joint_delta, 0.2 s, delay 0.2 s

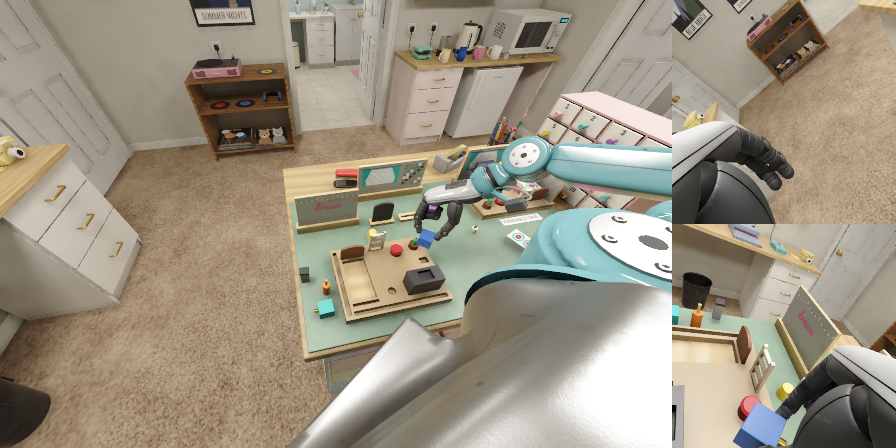R joints 89 125 -103 121 118 -44 -36, 255 -457 112, -7 23 -97, 95 30 1, 14, tips 15 26 124, 15 65 125, 7 45 63. L joints 114 85 -104 133 74 -58 33, 418 299 196, 0 -1 -100, -94 35 -1, 60, tips 15 -9 125, 24 -84 125, 7 -84 125. Torso joints 317. Base. Head -42 47. Camera 124 -53 533, 51 -46 -73, -67 -74 0

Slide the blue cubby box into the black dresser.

R521441488482532421377486t501512497i502488497m500500500 L500500500500500500500499t500499500i500501500m500501500 B500500500
